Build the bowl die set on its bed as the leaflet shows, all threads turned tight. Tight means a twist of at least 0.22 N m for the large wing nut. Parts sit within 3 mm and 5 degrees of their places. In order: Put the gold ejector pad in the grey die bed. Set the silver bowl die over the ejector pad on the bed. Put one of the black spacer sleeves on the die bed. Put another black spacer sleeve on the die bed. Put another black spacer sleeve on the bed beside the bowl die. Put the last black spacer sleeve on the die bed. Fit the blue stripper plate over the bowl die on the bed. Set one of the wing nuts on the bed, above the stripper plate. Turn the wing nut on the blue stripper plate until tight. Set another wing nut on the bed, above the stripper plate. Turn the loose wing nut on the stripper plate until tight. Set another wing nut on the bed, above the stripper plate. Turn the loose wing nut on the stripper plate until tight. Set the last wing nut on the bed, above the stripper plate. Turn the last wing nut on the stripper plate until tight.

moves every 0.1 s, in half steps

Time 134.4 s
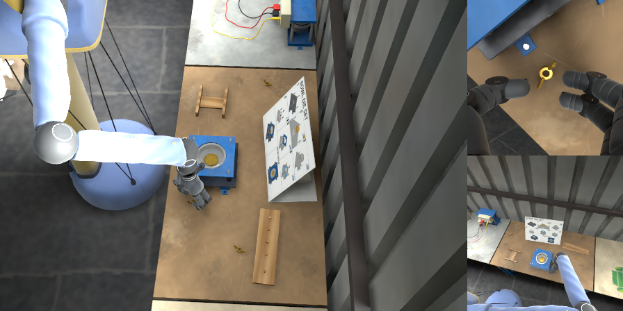C558 R460943482500600500577500436037t500470659i515529660m485529660e376793450

hold
R501510504500506500500
R503522506500512500500
R503528506500510500500
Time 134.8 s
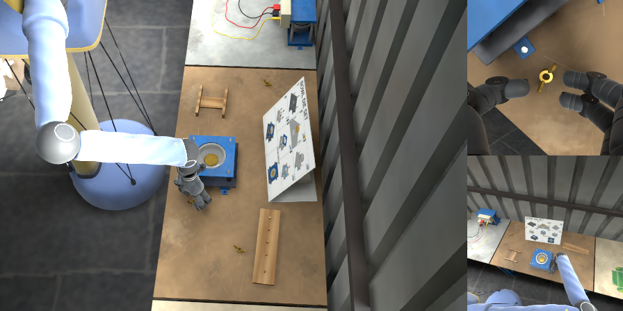C558 R460945483500600500574500432037t500470659i515529660m485529660e378794451

R501526501t500506500i500495500m500496500
R499524501t500507500m500495500
R497520503i500495500m500495500
R497510503i500495500m500495500
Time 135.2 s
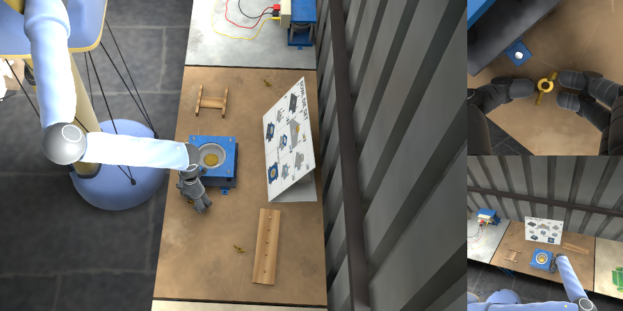C558 R461951483500600500573500431027t500476659i515525660m485525660e381797452

Ri500495500m500495500
R499496501t500502500i500495500m500495500
Rt500503500i500495500m500495500
Rt500503500i500495500m500495500
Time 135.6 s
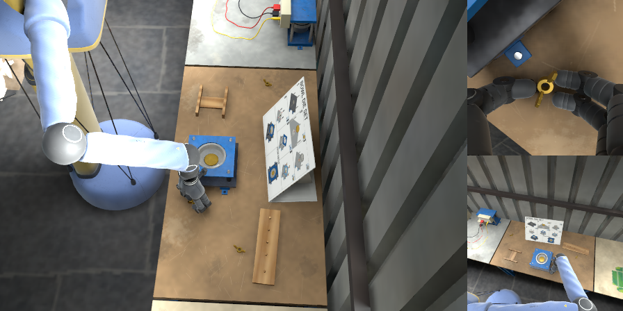C558 R461952483500600500573500431019t500478659i515519660m485519660e381797452

Rt500504500i500495500m500495500
Rt500504500i500495500m500495500
Rt500504500i500495500m500495500
Rt500499499i500500499m500495500
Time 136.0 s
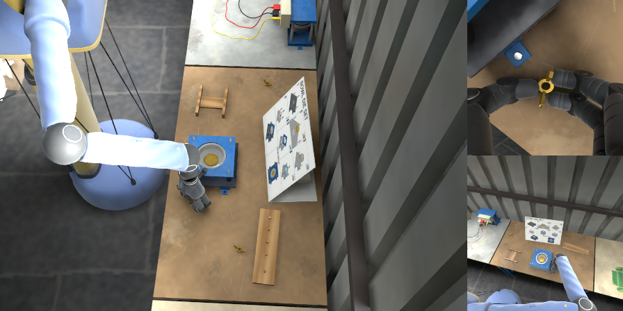C558 R461952483500600500573500431011t500481660i515515661m485513660e381797452

Rm500495500
Rm500495500
Rt500503499i500497499m500500499
Rt500506498i500495499m500499498
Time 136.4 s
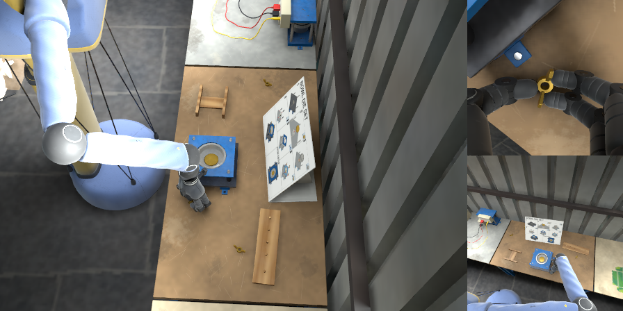C558 R461952483500600500573500431010t500480659i515516660m485509660e381797452

Rt500504499i500496499m500501499
R497492503m500499499
R497476503
R500454503
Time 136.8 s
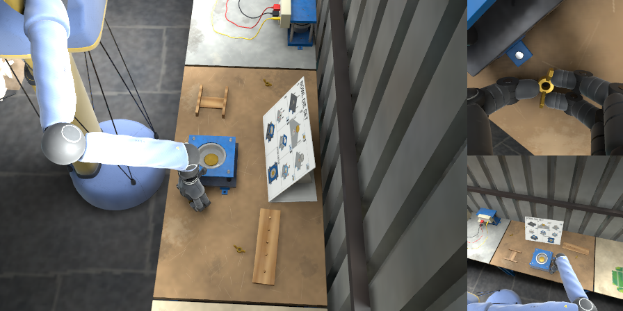C558 R461950483500600500573500431009t500482659i515515660m485510659e380796451

R498428504500496500500
R498412507500490500500t500503499m500499500
R497408511500478500500i500496498
R498410516499466501500
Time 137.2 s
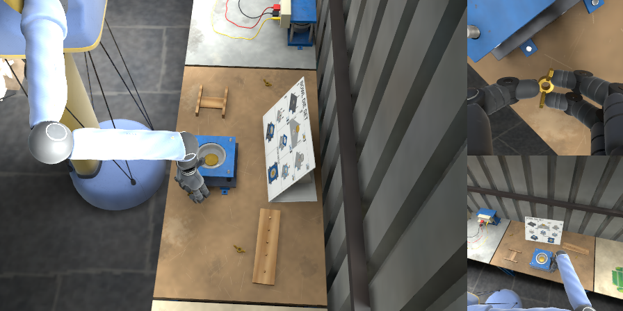C558 R461936484501600500576499435008t500482659i515515660m485510660e372791449

R498432521500456503500i500495498
R501454524500448503500t500503498
R499478525500444503500
R501490527500444500500e513498502
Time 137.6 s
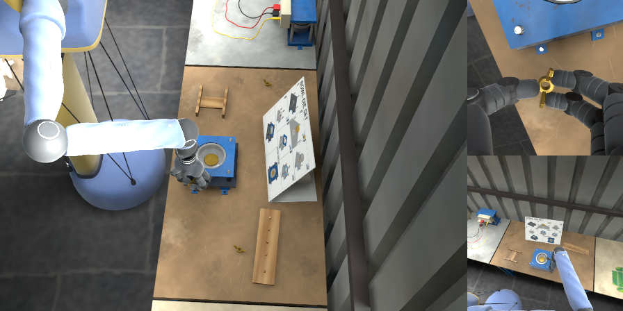C558 R461923488500600500595500470008t500482659i515515661m485510660e371790449

R499496525500444500500e513496502
R496496525500444500500e510498502
R495496527500444500500
R498496527499444501500
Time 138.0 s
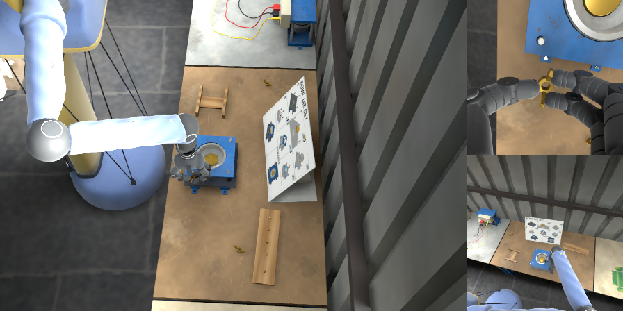C558 R461923493501600500599499512008t500482658i515515661m485510660e373789449

R499496525499444501500
R499496525500446500500
R499496525500448500500
R498494524500452500500
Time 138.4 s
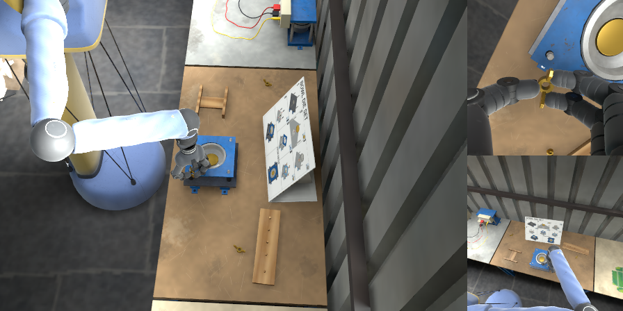C558 R461923498500600500589500546008t500482658i515515661m485510660e376790450

R498496518500464500500
R497496511500476500500
R497496506500488500500
R497496503500496500500
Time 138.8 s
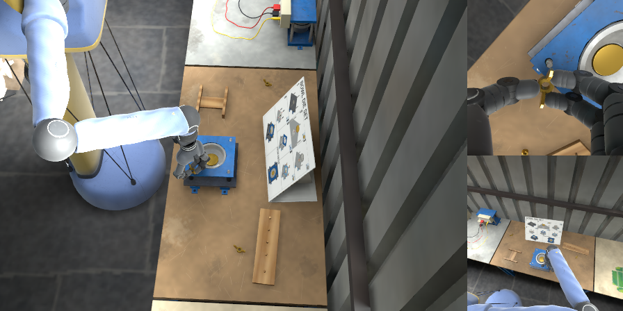C558 R461922501500600500575500567008t500482658i515515661m485510660e377790450

hold
hold
R494502511
R487506521
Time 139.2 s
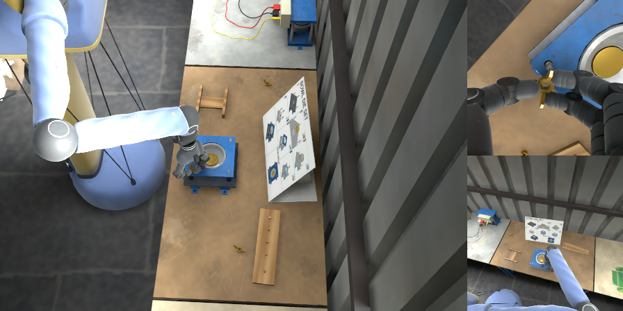C558 R460923502500600500574500567008t500482658i515515661m485510660e377790450

R484506524
R485506522t500503499i500495497m500500501
R492510515
R496514507
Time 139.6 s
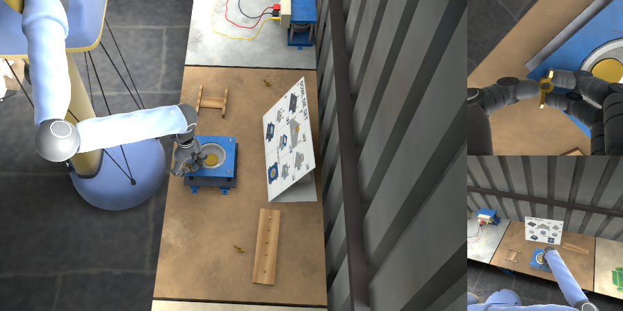C558 R458926506500600500574500567008t500482659i515515660m485510660e378791450

R497516503e510496502
R499514501e507500502
R500506503e503500500
Re500502500
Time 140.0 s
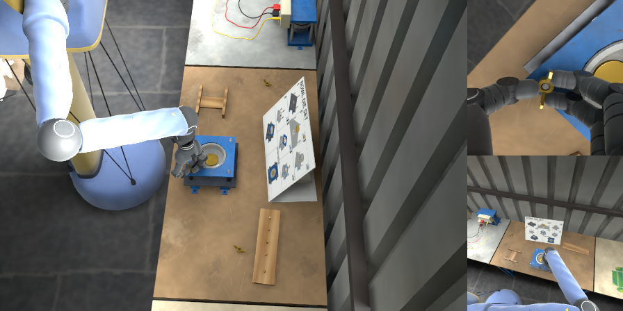C558 R458928505500600500574500567008t500482659i515514659m485510661e379791451

hold
hold
R496500501500540500500t500504498i500495498m500499499
R496500501500580500500t500505498i500494498m500498499
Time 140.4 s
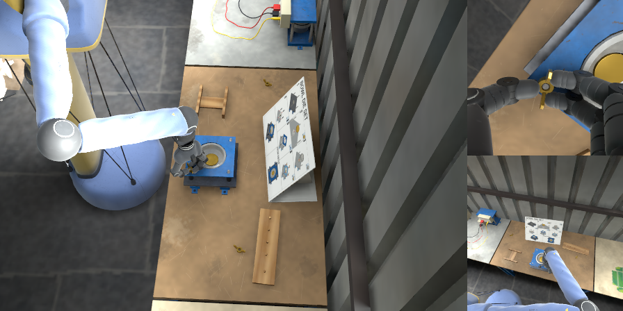C558 R458928505500600500586500551008t500482658i515514659m485510660e379791451

R497500500500598500500
R497500500500598500500m500498499
R497500500499600499500t500503499i500497499m500499499
R496500498499600499500t500501500i500499500m500501500e496500498
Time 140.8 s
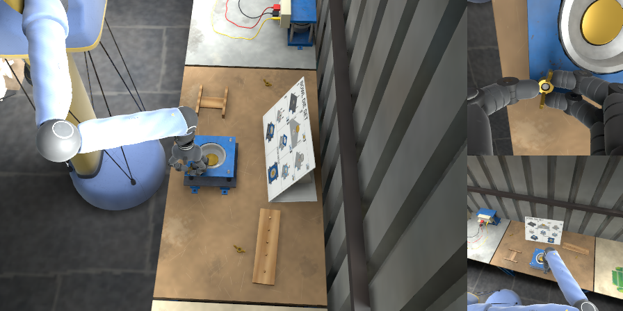C558 R458928505500600500598500481008t500482658i515514659m485510660e379792451

R496498498500592500500t500499500i500501500
R497492500500556500500t500498500i500502500m500502500
R497484500t500497500i500504500m500504500
R497474500t500496500i500505500m500505500
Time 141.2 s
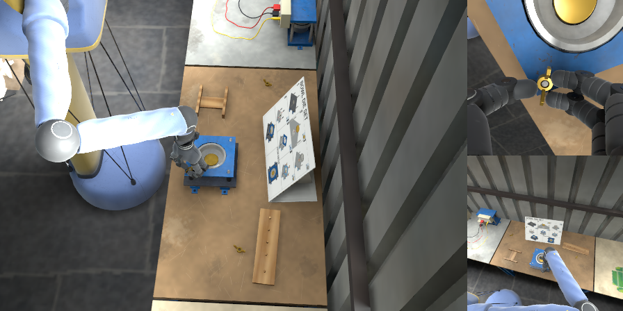C558 R457927505500600500587500450014t500479659i515517660m485512660e378792450

R501470501t500488501i500512500m500516500
R510478499t500484503i500519504m500519502
R520488495t500483511i500525517m500528515
R526494495t500483516i500515515m500522517
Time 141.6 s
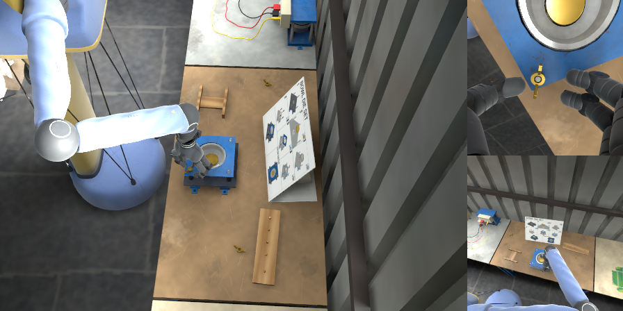C558 R460923504500600500587500450048t500464663i515535666m485532665e378791450

R527496499t500490513i500507510
R537496510i500504505m500505505
R545496513t500498503i500504503e545504513
R547496497e538502511
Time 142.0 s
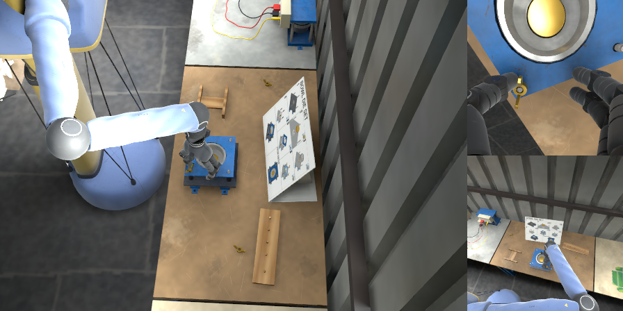C558 R469923505500600500587500450074t500450677i515547678m485547678e385792452

R540496476t500502499e518498505
R517498457t500503499e496496498
R493498446t500504499
R465498454t500503499
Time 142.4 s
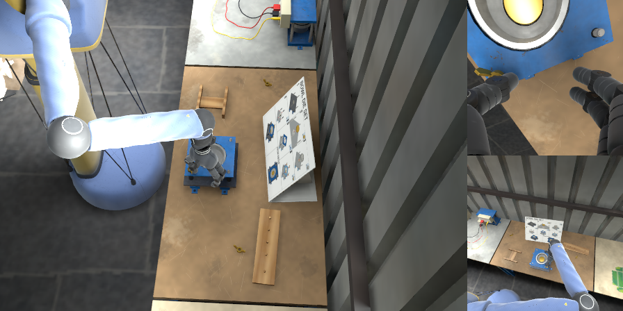C558 R472923496500600500586500450072t500453676i515547678m485547678e385791452

R450496476
R443496504
R452498531t500498501
R476498550t500496501
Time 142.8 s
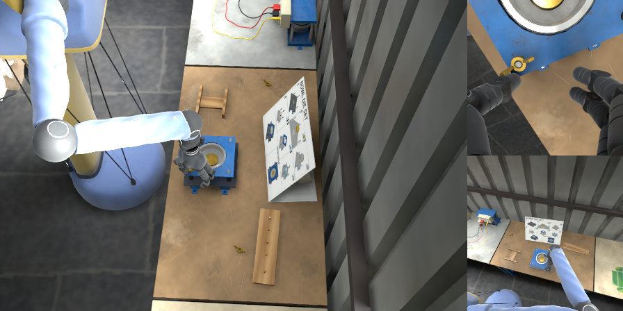C558 R462923498500600500587500450070t500455676i515547678m485547678e377790450

R500498555
R527498546t500496501
R545498527
R548496499t500499500
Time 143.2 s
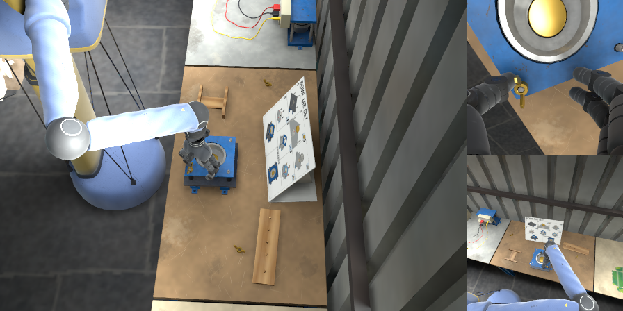C558 R469923505500600500587500450075t500449677i515547678m485547678e385792452

R542496474
R522496457t500503500
R499496449t500505500e480492494
R467498451t500505500e462490489
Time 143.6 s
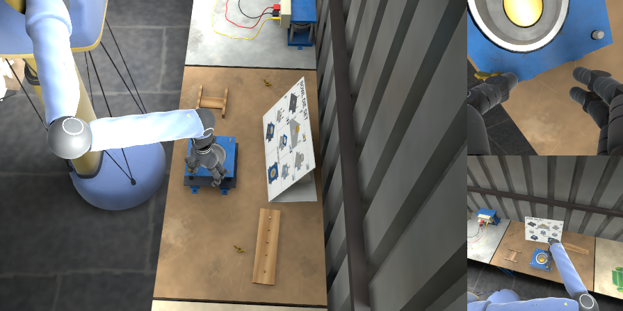C558 R473923497500600500586500449073t500451677i515547678m485547678e386791452

R448496472e451488486
R442498500e456496489
R451496527e471498492
R473496547t500498500
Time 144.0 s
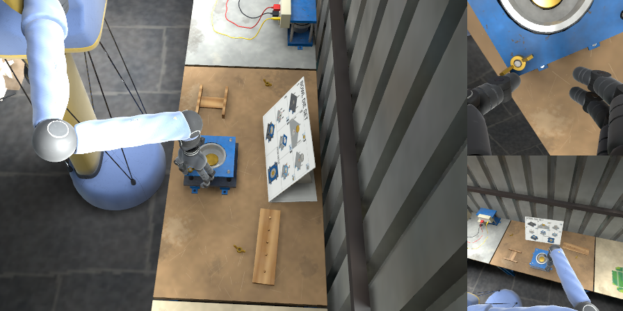C558 R463923496500600500587500450070t500455677i515547678m485547678e377790450

R497498555t500497500
R524498549
R543498531t500497500
R549498503
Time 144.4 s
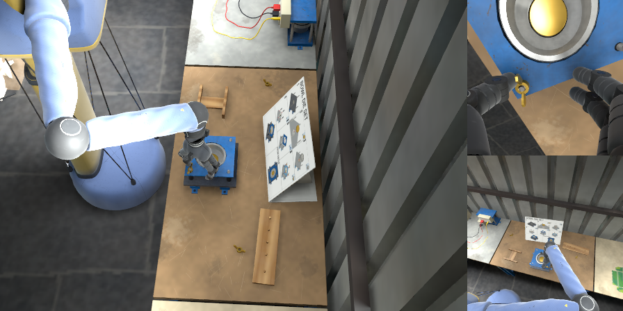C558 R467923505500600500587500450074t500450677i515547678m485547678e384791452

R543496479
R524496458
R501496449t500504499
R470496451t500505499
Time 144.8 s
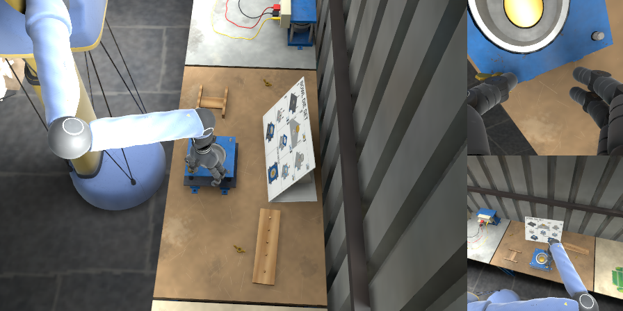C558 R473923497500600500586500449073t500451676i515547678m485547678e386792452

R451496469t500503500
R444498496
R450498523
R469498546t500497501
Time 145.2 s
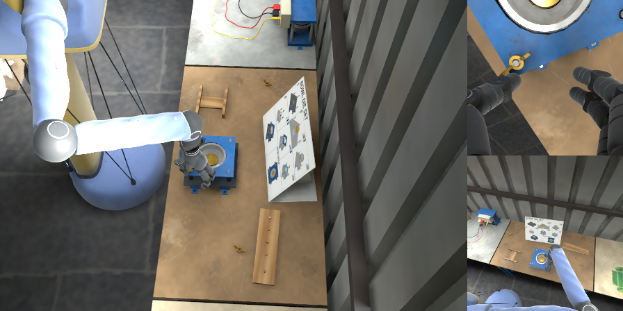C558 R463923497500600500587500450069t500455676i515547678m485547678e377790450

R493496556
R520498550t500496500e542502510
R540498536
R543496514t500498500
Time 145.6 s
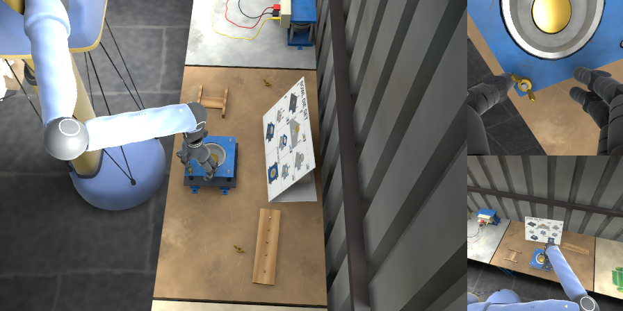C558 R467924505500600500587500451078t500447677i515547678m485547678e384791452

R540494501t500503500
R529494489t500505500
R523494486t500509500
R519494488t500514500
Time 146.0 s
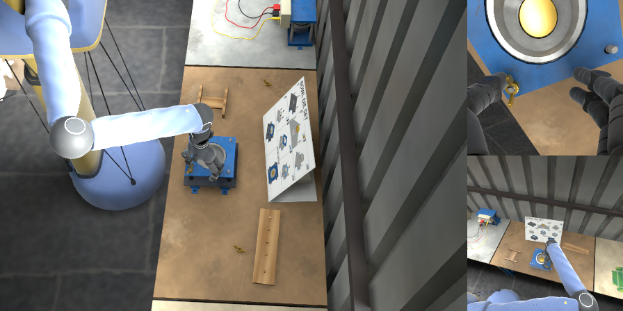C558 R471923503499600500587501451086t500438677i515547678m485547678e388792453

R516494488t500519500
Rt500523499
Rt500526499
Rt500529498
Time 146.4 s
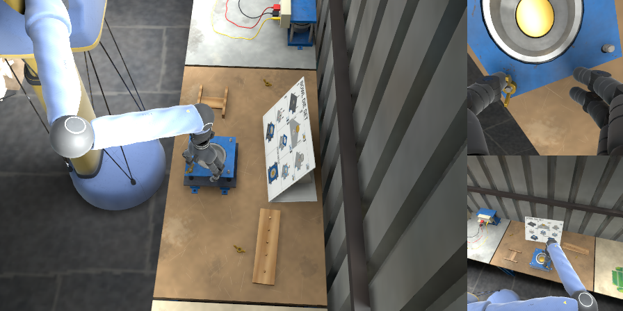C558 R472923503499600500587501450087t500438677i515547678m485547678e388792453

Rt500531497
R512494492t500533497
R513494485t500535496
R515494481t500537495
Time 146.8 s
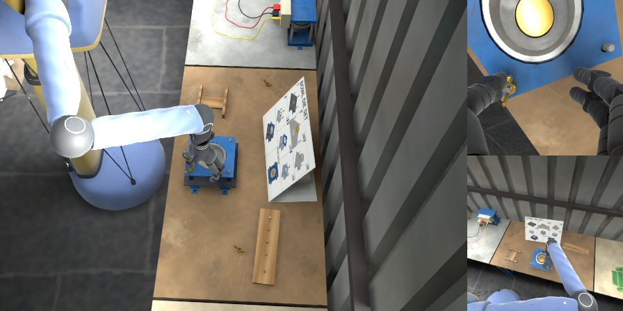C558 R472923503499600501586501450085t500439677i515547678m485547678e388792453

Rt500539494
Rt500541494
Rt500543493
Rt500545493
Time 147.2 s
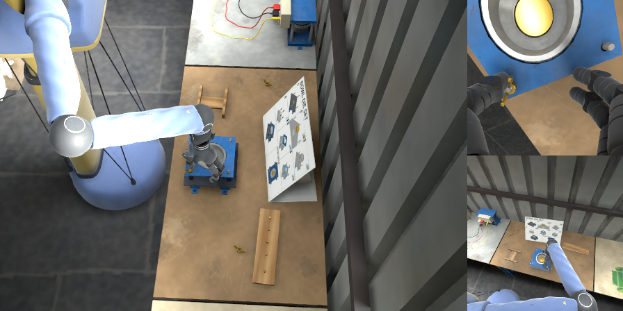C558 R472924503499600501586501449084t500441677i515547678m485547678e388792453

R512494486t500544492
R510494496
R508492506
R505486511t500540492
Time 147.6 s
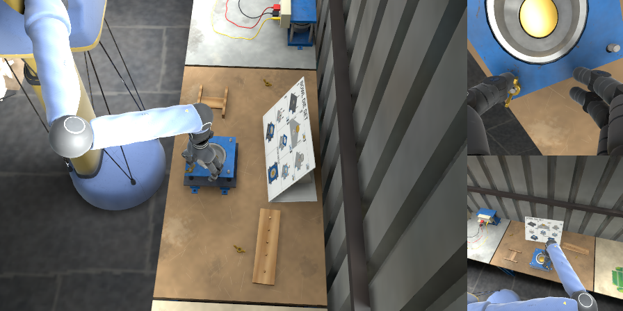C558 R470924504499600500586501449076t500448677i515547678m485547678e388792453

R505478511
R510458507
R513442505
R511444497t500527492
